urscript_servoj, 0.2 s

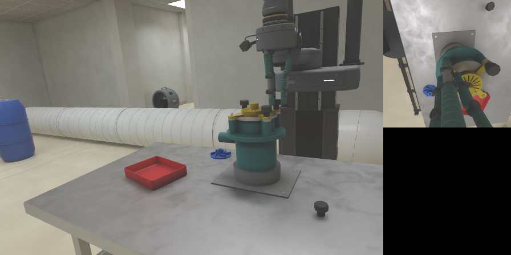R joints 14 -22 9 128 -13 50 -134, 472 -1 990, 0 0 -100, 78 63 0, 25. Torso joints 776. Camera 1204 192 1104, -81 -54 -23, -54 84 -9
servoj([0.2387, -0.3800, 0.1530, 2.2410, -0.2312, 0.8741, -2.3416])
rq_move(205)
set_torso([0.776])

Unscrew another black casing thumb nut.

servoj([0.2351, -0.3740, 0.1526, 2.2417, -0.2310, 0.8739, -2.3178])
rq_move(185)
